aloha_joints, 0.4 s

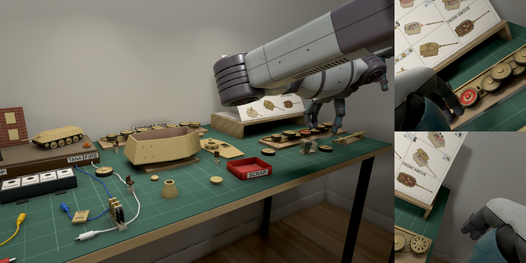R joints 59 60 -27 129 -132 89 -133, 628 -293 221, 0 0 -100, 100 0 0, 119, tips 21 -14 152, 30 130 154, 6 130 155. L joints 87 32 -86 129 28 -104 99, 559 -4 84, 1 0 -100, -98 -19 -1, 59, tips 21 -18 153, 30 -98 154, 5 -98 154. Torso joints 462. Camera -134 773 331, 89 -35 -28, -36 -93 1
[1.527, 0.563, -1.495, 2.253, 0.492, -1.819, 1.722, 0.50, 0.021, -0.018, 0.153, 0.030, -0.098, 0.154, 0.005, -0.098, 0.154, 1.037, 1.042, -0.474, 2.259, -2.298, 1.557, -2.329, 1.00, 0.021, -0.014, 0.152, 0.030, 0.130, 0.154, 0.006, 0.130, 0.155, 0.462]

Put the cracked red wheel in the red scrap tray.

[1.560, 0.535, -1.470, 2.055, 0.520, -1.681, 1.621, 0.49, 0.021, -0.018, 0.153, 0.030, -0.098, 0.154, 0.006, -0.098, 0.154, 1.037, 1.042, -0.474, 2.259, -2.298, 1.556, -2.329, 1.00, 0.021, -0.014, 0.152, 0.030, 0.130, 0.154, 0.006, 0.130, 0.155, 0.462]
